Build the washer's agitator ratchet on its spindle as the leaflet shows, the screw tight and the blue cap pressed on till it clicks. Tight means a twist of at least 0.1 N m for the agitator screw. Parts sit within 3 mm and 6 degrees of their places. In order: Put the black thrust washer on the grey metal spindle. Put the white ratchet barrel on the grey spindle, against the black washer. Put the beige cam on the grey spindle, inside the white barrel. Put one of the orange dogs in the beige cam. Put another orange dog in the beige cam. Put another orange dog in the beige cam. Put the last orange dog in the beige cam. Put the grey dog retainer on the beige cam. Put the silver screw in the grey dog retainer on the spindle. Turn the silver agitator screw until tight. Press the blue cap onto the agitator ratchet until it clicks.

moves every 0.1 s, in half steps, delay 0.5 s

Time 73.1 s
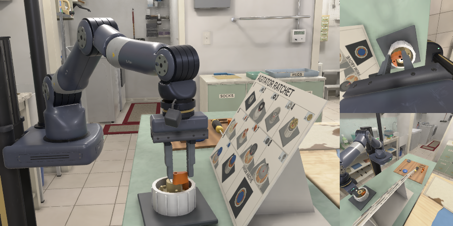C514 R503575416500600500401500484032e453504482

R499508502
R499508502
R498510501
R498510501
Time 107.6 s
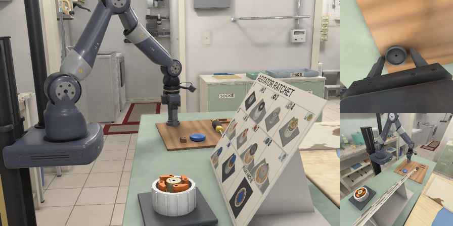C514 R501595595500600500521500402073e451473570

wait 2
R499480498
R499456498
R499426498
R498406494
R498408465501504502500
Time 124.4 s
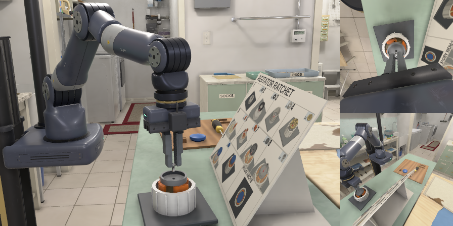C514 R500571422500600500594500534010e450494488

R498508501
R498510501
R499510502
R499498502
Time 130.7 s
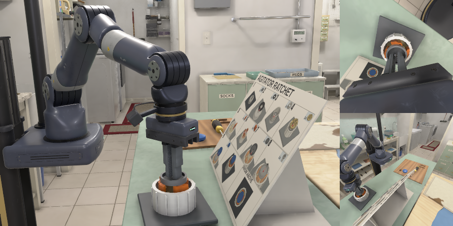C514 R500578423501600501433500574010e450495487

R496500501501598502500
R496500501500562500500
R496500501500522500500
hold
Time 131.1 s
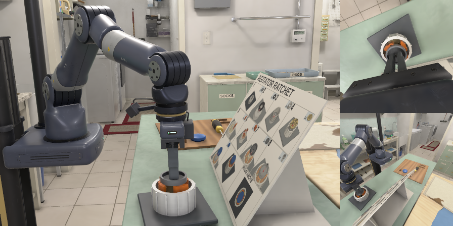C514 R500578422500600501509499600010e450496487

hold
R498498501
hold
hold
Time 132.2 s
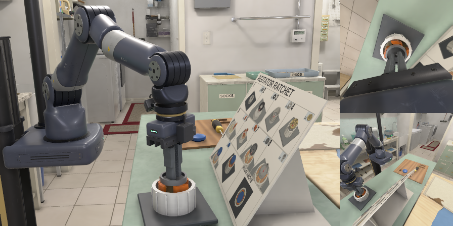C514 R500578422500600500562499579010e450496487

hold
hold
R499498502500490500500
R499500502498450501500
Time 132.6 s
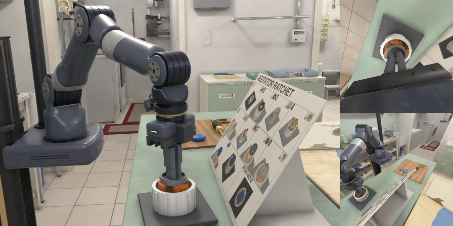C514 R500578422500600501562499579010e450496487

R497500503498410501500
R497498503498394501500
R499498502499392498500
R499498502499392498500
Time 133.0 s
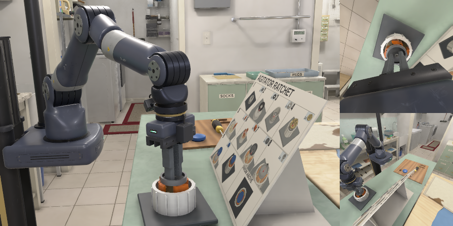C514 R499578422500600501561499579017e450496486

R498498501498392501500
R498498501498390501500
R499498502500392500500
R499498502500392500500
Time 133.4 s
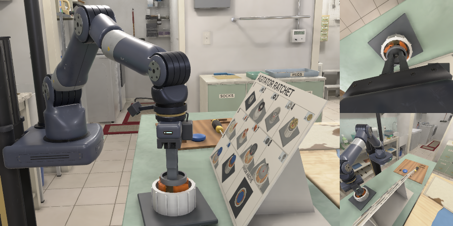C514 R499578422500600500499500600017e450495487

R498498501499394498500
R498500501499392498500
R498498501498392501500
R501498502498394501500
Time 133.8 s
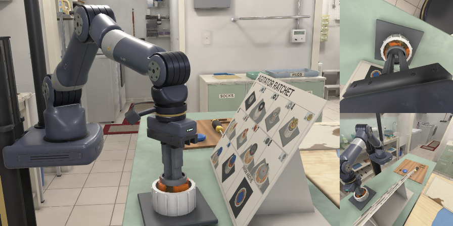C514 R499578423500600500426500567017e450495487

R501498502498394501500
R499498502500390500500
R499498502500392500500
R498500501498392499500
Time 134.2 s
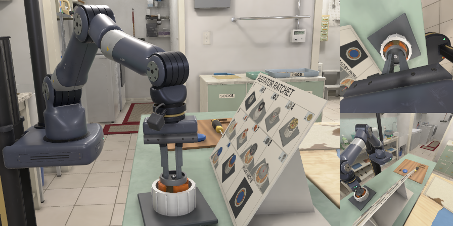C514 R499578422500600500400501491017e450495487

R498500501498392499500
R499498502500394500500
R499498502500392500500
R499498502498390501500
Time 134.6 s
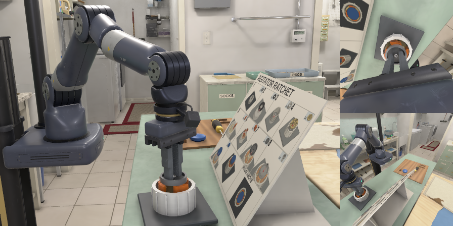C514 R499578423500600500439500421017e450495487

R498498501498392499500
R500498500498392499500
R498498501498392501500
R499498502498392501500
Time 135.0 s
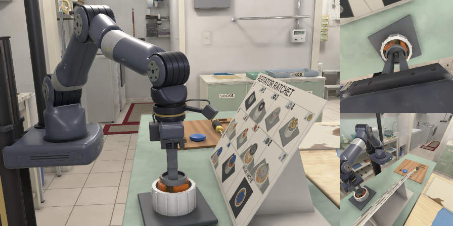C514 R499578423500600501517501401017e450495487

R499498502500394500500
R499498502500392500500
R498498501498400499500
R500498500499442498500
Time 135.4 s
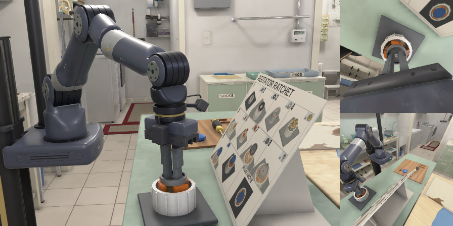C514 R499578422500600500584500446017e450495487

hold
R499500502500498500500
R499498502498500501484
R499498502
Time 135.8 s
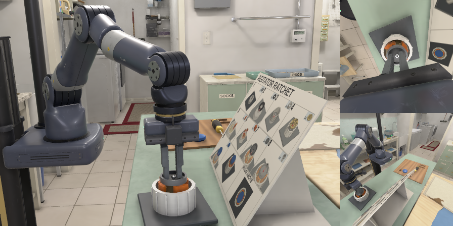C514 R499578423500600500597500524017e450495487

hold
hold
R496498501500512500500
R496498501502552499500
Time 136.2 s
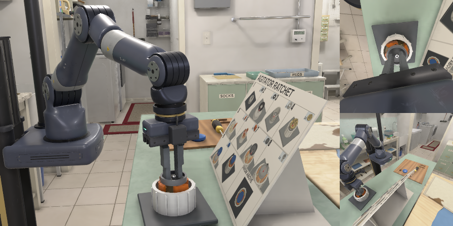C514 R499578423500600500592500540016e450495487

R496498501502590499500
R496500501501606502500
R496500499501610502500
R496500499502610501500
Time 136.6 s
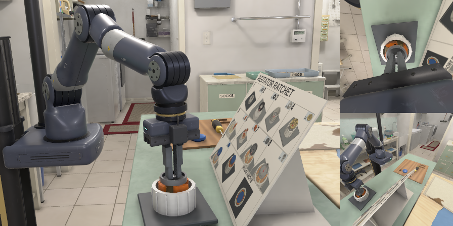C514 R499578423500600500592500539009e450495487

R494500500502610501500
R494500500500610500500
R494500502501608502500
R494500502502610501500
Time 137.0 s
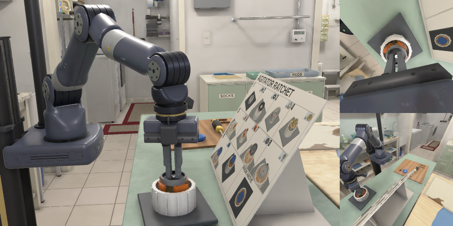C514 R500578423500600500597500474009e450495487

R494500502502610501500
R494500502502610501500
R494500502502610501500
R494500502502610501500
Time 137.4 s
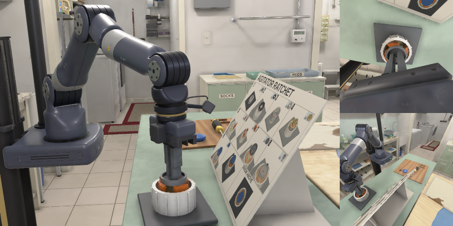C514 R500578423501600500547499412009e450495487

R494500502502610501500
R494500502502610501500
R495500504502610499500
R495500504502610499500
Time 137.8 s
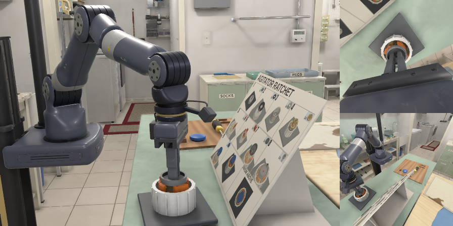C514 R500578422501600500466500406009e450495487

R495500504502608501500
R495500504502610501500
R495500504502612501500
R495500504502610501500
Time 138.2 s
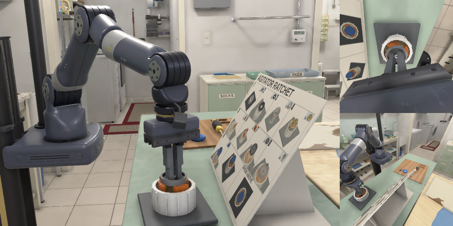C514 R500578422500600500408500461009e450496487

R497500503502610501500
R497500503502610501500
R497500503502608499500
R497500503500610500500
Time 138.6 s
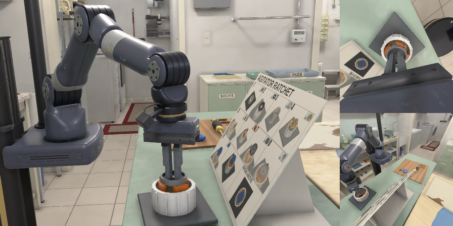C514 R499578422501600500409501541009e450495487

R497500503502610501500
R497500503502608501500
R496500501502598501500
R496500501500558500500
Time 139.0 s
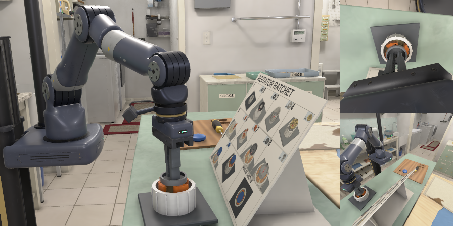C514 R499578422500600500469500595009e450495487

R496500501500520500500
hold
hold
R496500501500498500515
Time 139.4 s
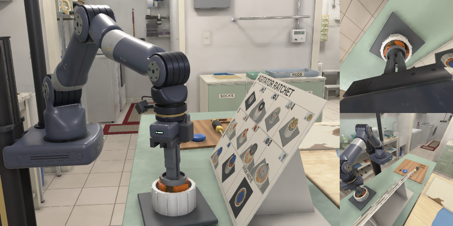C514 R499578423500600500548500587009e450495487

R496500501500498500507
hold
hold
R501498502500490500500
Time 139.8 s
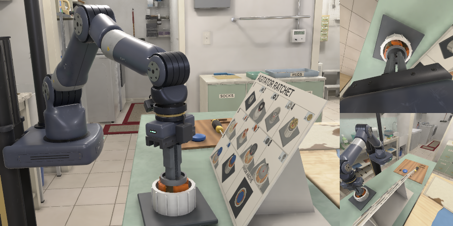C514 R499578423501600500563499578009e450495487

R501498502498450501500
R499498502498410501500
R498498501500394500500
R498498501500390500500
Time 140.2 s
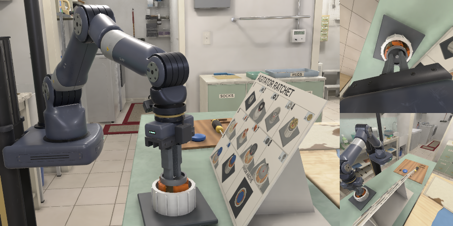C514 R499578423501600500563499578016e450495487

R500498500498390499500
R501498502498392499500
R499498502500392500500
R499498502500390500500
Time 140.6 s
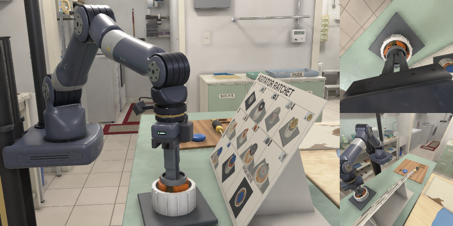C514 R499578423500600500521500598016e450495487

R498498501498392501500
R498498501498392501500
R499498502500390500500
R499500502499392498500
